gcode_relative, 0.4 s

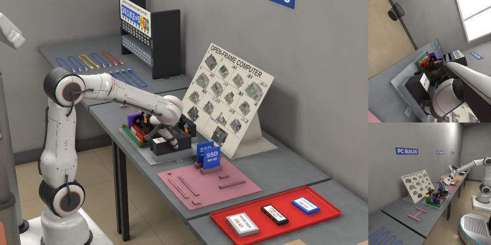R 585 181 876, 48 11 -87, 2 99 14, 21, tips 24 36 177, 25 93 178, 9 64 89, -14 61 79, -31 60 72. Base. Camera -474 -1521 1888, 50 76 -42, 84 -55 0

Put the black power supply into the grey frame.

G91 G1 X-0.3 Y0.8 Z0.9 A0.0 B0.0 C0.0 S25.1
M100 (thumb) 0.2 -6.3 -0.5
M100 (index) 0.8 5.8 0.3
